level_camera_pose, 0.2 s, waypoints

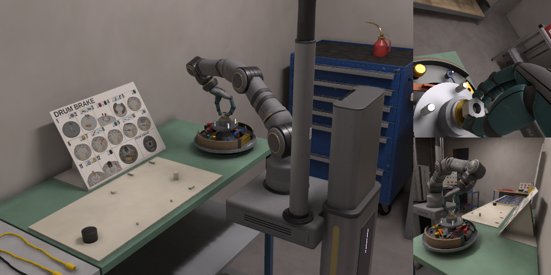R 49 683 1892, -1 100 -1, 97 0 -23, 22, tips 12 22 105, 20 58 105, 5 56 105. Base. Camera 1689, -1 38 92, 100 3 0
R512671723499600499597500477022t500500500i500500500m500500500 B500500500

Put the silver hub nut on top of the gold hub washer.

R513670723499600499592501539032t501493499i500506500m500507500
